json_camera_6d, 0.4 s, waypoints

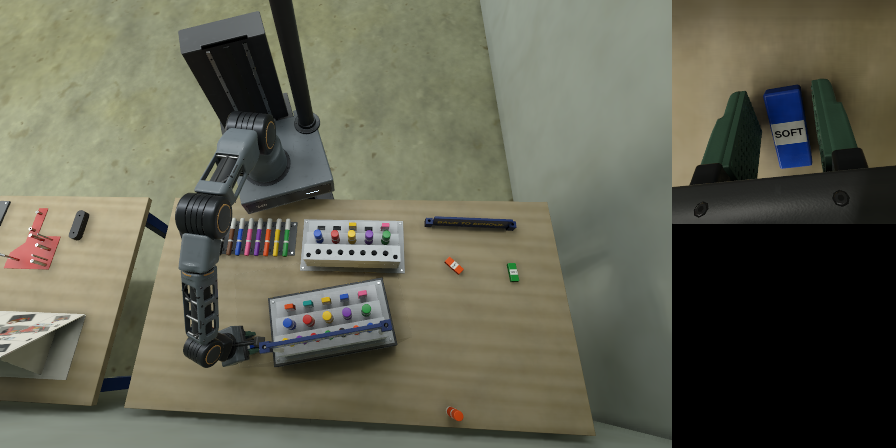R -255 356 1010, 39 24 89, 30 88 -37, 37. Base. Camera 1934, -6 -37 -92
{"arm": {"position": [-0.255, 0.356, 1.010], "rotation": [0.873, -0.408, -0.268, 0.297, 0.880, -0.372], "gripper": 0.037}, "base": [0.000, 0.000, 0.000]}

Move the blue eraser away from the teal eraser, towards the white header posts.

{"arm": {"position": [-0.255, 0.356, 1.012], "rotation": [0.873, -0.408, -0.268, 0.296, 0.879, -0.372], "gripper": 0.000}, "base": [0.000, 0.000, 0.000]}
